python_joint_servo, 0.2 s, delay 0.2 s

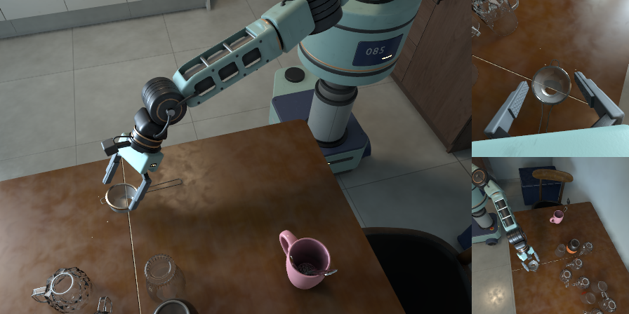R joints 45 90 -62 35 -100 -37 -28, 474 -791 54, 27 -57 -77, -85 -52 8, 80. Torso joints 119. Camera 977 -666 772, -58 16 -80, 26 96 0
arm.servo_j([0.786, 1.570, -1.090, 0.609, -1.747, -0.643, -0.484])
arm.gripper.move(0.080)
torso.move(0.119)

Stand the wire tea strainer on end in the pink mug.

arm.servo_j([0.820, 1.621, -1.102, 0.528, -1.757, -0.628, -0.436])
arm.gripper.move(0.040)
